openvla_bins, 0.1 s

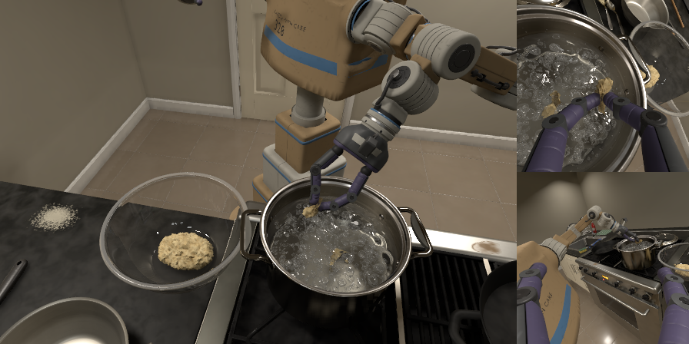R -97 -483 895, 59 59 -54, -77 61 -18, 126, tips 0 -74 146, 0 74 147. L 110 50 609, -57 79 24, -80 -60 7, 1, tips 0 8 147, 0 -9 148. Camera 680, -1 -73 -68

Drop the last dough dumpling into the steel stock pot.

128 128 128 128 128 128 255 128 128 128 128 128 128 138 136 132 126 129 129 0 128 128 128 128 128 128
